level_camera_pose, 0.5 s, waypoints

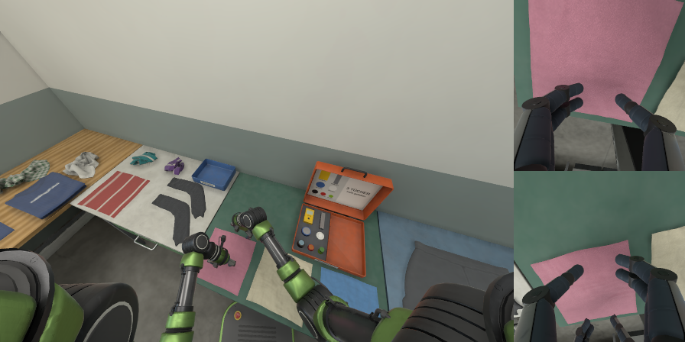R -70 852 348, 0 100 0, 88 0 -48, 45, tips 0 -32 146, 12 31 146, -12 31 146. L -155 873 213, 0 100 4, 97 1 -22, 46, tips 0 32 146, 12 -31 147, -12 -31 146. Base. Camera 950, 0 74 67, 100 0 0
R482713337500600500588500452045t500500500i500500500m500500500 L461718303500600504597501478046t500500500i500500500m500500500 B500500500

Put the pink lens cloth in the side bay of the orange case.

R467726334500600500594500465046 L453727294500600501594500467046m500500501
